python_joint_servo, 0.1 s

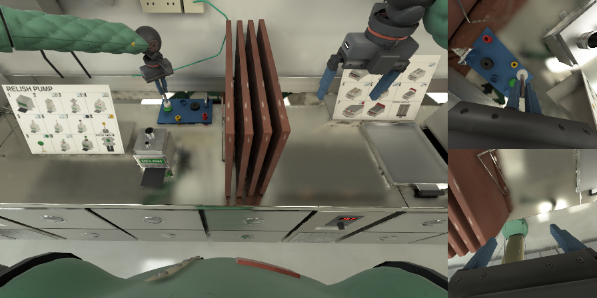R joints 66 60 -45 138 99 -114 75, 508 -270 1346, 0 0 -100, 0 -100 0, 110. L joints 99 45 -118 96 -86 68 86, 825 275 1091, 1 0 -100, -60 80 0, 11. Torso joints 894. Base. Camera 138 1 1643, 58 1 -82, 2 -100 0
right.servo_j([1.144, 1.049, -0.784, 2.416, 1.736, -1.994, 1.318])
right.gripper.move(0.110)
left.servo_j([1.725, 0.779, -2.053, 1.670, -1.509, 1.180, 1.498])
left.gripper.move(0.011)
torso.move(0.894)
base.move(0.000, 0.000, 0.000)

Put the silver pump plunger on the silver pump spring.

right.servo_j([1.138, 1.051, -0.787, 2.419, 1.728, -1.991, 1.316])
left.servo_j([1.762, 0.856, -2.060, 1.799, -1.532, 1.203, 1.550])
left.gripper.move(0.000)
torso.move(0.898)
